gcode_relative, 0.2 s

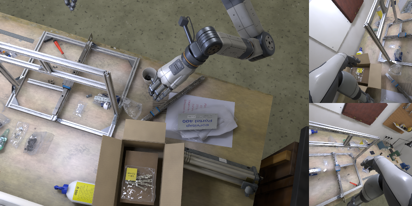R 443 9 448, 0 0 -100, 100 0 0, 96, tips 15 -12 123, 21 106 124, 4 106 125, -13 107 122, -28 104 102. L 335 379 392, 0 0 -100, -100 0 0, 96, tips 15 12 123, 21 -105 124, 4 -106 125, -13 -107 122, -28 -104 102. Camera 593 728 1321, -19 -31 -93, -88 47 3

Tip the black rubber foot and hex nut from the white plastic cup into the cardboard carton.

T1 G91 G1 X0.0 Y0.2 Z0.0
T2 G91 G1 X-3.4 Y-8.7 Z-14.9 A-1.4 B0.1 C0.0 S84.7
T2 M100 (thumb) 0.0 -17.2 4.1
T2 M100 (index) 0.0 8.4 3.1
T2 M100 (middle) 0.0 5.1 1.0
T2 M100 (ring) 0.0 4.0 0.0
T2 M100 (little) 0.0 2.0 2.0
